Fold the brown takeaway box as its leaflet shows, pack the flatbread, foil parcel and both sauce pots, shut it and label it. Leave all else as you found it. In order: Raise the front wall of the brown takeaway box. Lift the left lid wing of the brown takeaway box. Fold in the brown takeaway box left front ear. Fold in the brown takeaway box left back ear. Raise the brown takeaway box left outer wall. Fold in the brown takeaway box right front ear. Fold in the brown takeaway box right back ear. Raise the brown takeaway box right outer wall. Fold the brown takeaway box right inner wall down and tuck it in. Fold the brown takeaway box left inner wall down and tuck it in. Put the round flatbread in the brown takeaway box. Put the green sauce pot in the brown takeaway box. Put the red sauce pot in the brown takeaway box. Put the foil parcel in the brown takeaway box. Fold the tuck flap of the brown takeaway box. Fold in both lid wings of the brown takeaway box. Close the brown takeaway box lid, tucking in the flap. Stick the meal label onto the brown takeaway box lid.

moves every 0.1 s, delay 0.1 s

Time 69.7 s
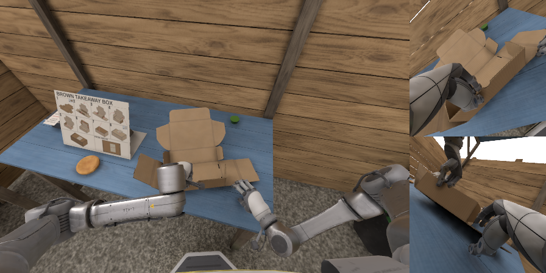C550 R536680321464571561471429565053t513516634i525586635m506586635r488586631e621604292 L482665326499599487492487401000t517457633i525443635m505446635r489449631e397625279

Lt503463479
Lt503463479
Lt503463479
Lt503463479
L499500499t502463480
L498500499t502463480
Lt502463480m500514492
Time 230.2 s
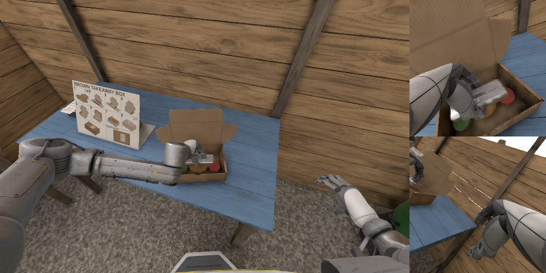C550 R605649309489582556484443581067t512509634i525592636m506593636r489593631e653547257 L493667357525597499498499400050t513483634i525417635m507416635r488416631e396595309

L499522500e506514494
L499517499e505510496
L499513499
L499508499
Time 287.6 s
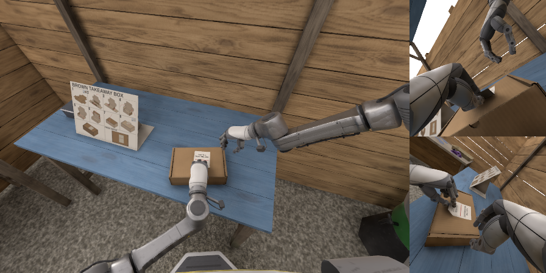C550 R527654362490599501410490542031t515527634i524574635m506574635r489575631e616555319 L497666348499571571501571429000t517459634i518447635m507452568r489453560e427647242

R485502500498482496500
R486501500498484496500e470493517
R489501500498488497500e478499511
R493501499499492498500e484500509
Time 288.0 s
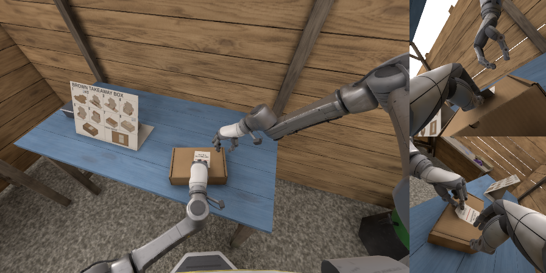C550 R521655362496600496401496516031t515527634i524574635m506574635r489575631e604549327 L498666347499571571501571429000t517459634i518447635m507452568r489453560e428647242

R496499499e491499505 L500500499
Re496501503
hold
hold
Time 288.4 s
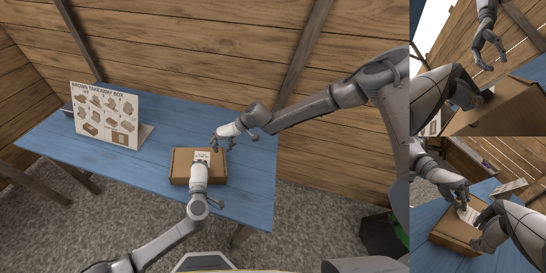C550 R520656362498600495400498509031t515527634i524574635m506574635r489575631e600549329 L498666347499571571501571429000t517459634i518447635m507452568r489453560e428647242

hold
hold
hold
L499499499
hold
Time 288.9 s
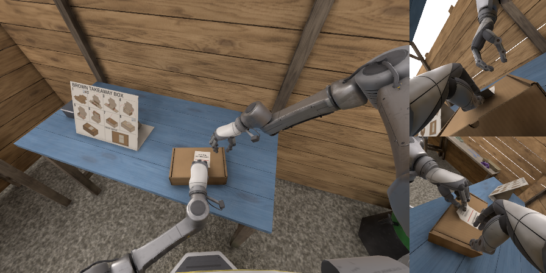C550 R520656362498600495400498509031t515527634i524574635m506574635r489575631e600549329 L498666348499571571501571429000t517459634i518447635m507452568r489453560e428647242

hold
R481505500 L502499499500497500500
R463510501 L506499499500494500500
R457512502 L505499500500494500500
R461512502 L502500500500496500500
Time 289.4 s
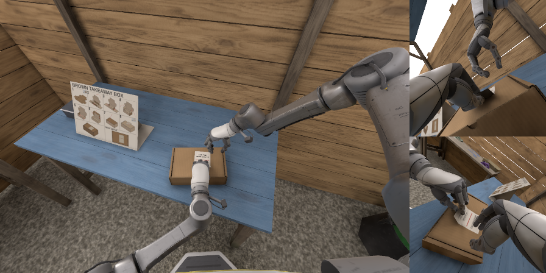C550 R512659362498600495400498509031t515527634i524574635m506574635r489575631e593552332 L499666348496571571504571429000t517459634i518447635m507452568r489453560e431648242

R470513500
R478514499 L500499498
R487513499
R494511499
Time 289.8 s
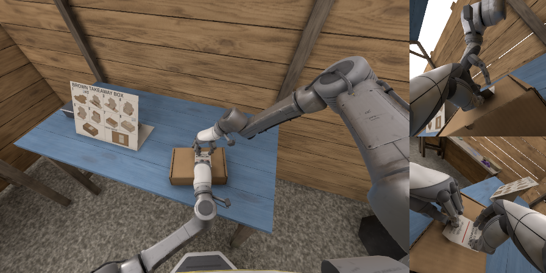C550 R499665363498600495400499509031t515527634i524574635m506574635r489575631e582558335 L500666348493571570507571429000t517459634i518447635m507452568r489453560e434648242

R498508499
R499505499
R500504499m500502501
Rt500501501
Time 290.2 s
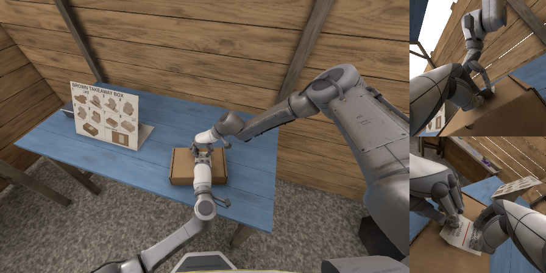C550 R497668363498600495400498510031t515527634i524574635m506573634r489575631e581562335 L499666348493571570506571429000t517459634i518447635m507452568r489453560e434648242

hold
Rm500502502
Rm500502502
Rm500503501
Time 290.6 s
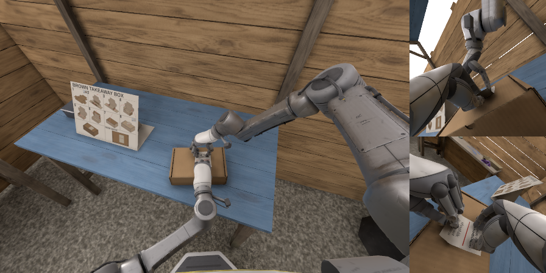C550 R497668364498600495400499510030t515527634i524574635m506573635r489575631e580561336 L499666348493571570506571430000t517459634i518447635m507452568r489453560e434648242

Lt500501500i500498501
Lt500501500
Lt500499500i500498501
Rm501503502 Lt500499500i500498501
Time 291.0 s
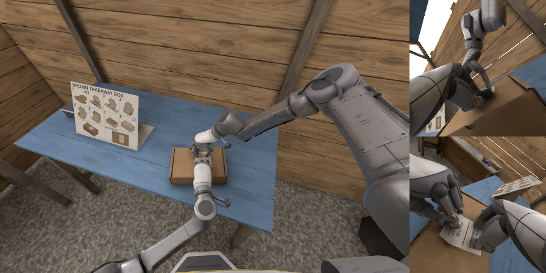C550 R497668364498600495400499510030t515527634i524574635m506574635r489575631e580561336 L499666348493571570506571430000t517460634i518446635m507452568r489453560e434648242

Li500498501
Li500498501
Rm500504502
Li499498501
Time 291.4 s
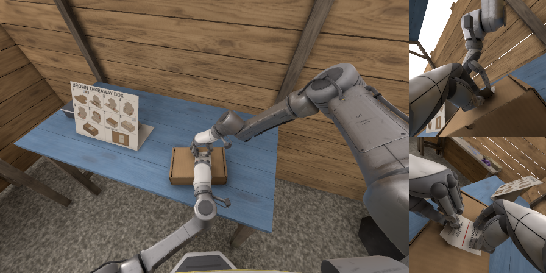C550 R497668364498600495400499510030t515527634i524574635m507573635r489575631e580561336 L499666348493571570506571429000t517459634i518443636m507452568r489453560e434648242

hold
hold
Rt500500499 L500499498i500498501
Rm500505502 L500499497i500498501
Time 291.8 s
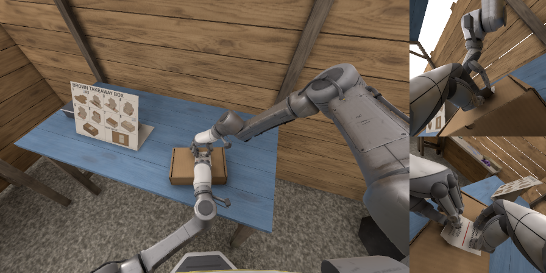C550 R497668364498600495400498510030t515527634i524574635m507573635r489575631e580561336 L499666348493571570506571429000t517459634i518442636m507452568r489453560e434648242

L500499496i500498501
L500499495i500498501
Rt500501500m500506502 L500498494
L500497492i500498500
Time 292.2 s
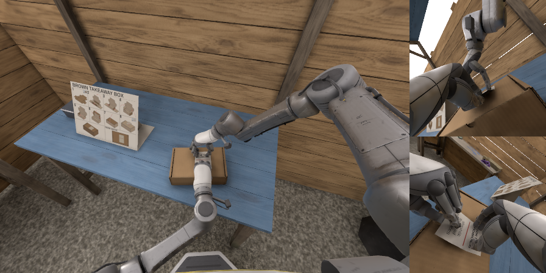C550 R497668364497600495400498510031t515526634i524574635m507573635r489575631e581562336 L499666347493571570506571429000t517458634i518439637m507452568r489453560e434648241

L500497490i499498500
R501504498 L500496490i499498500
Rt500500501 L500497493i500498500
Rm500505503 L500499496i500498500
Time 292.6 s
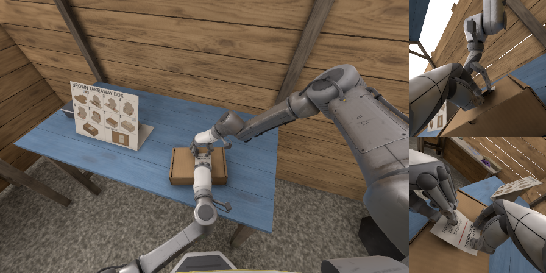C550 R497668363497600495400498510030t515528634i524574635m507575635r489575631e581562335 L500666344493571570506571430000t517458634i517437637m507452568r489453560e434648239

Rt500499501 L499499498i500498500
Rm500504502 Li500498500
Rm500503502 Li500498500
Rt500498501 Li500498500
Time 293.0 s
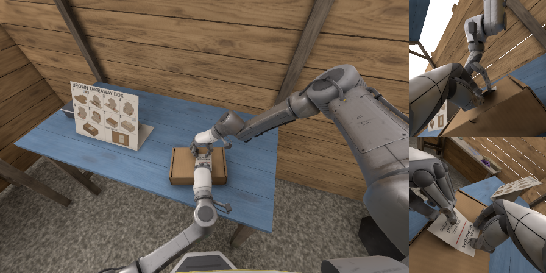C550 R497668363497600495400498510030t515529634i524574635m507576635r489575631e581562336 L500665343493571570506571429000t517459634i517435637m507452568r489453560e433648238

Rt499497501 Li501497500
hold
Rm500503502 L500499498i505492500
Rt499496500 L500497490i505492500
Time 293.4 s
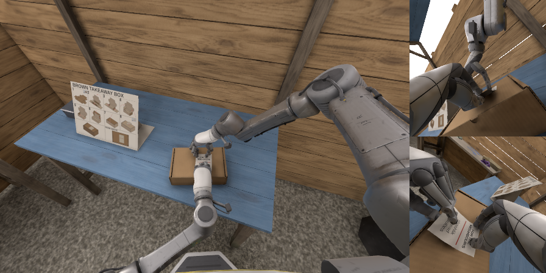C550 R497668364497600495400498510030t515529635i524574635m507575636r489575631e581562336 L500665343493571570506571429000t517459634i518432637m507452568r489453560e434648238

Rm500502502 L499494483i505492500
L494492481500501500500i503495499
Rm500503501 L487492481499503500500i502498499
R501505498 L476492483498506500500e466496486
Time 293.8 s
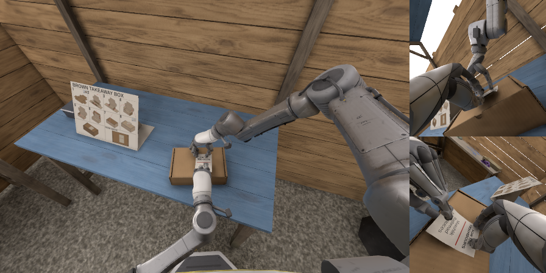C550 R497668364497600495400498510031t515527634i524574635m507575636r489575631e581562336 L499663337493571570506571429005t517459634i524423637m507452568r489453560e432648233

R501505496 L465491485497508500500e451491487
R501505491t499497500m500502501 L456490486497510500500e440485487
R502505486 L451489486496512500500e434478489
R503505481 L450488488495512500500e432472492
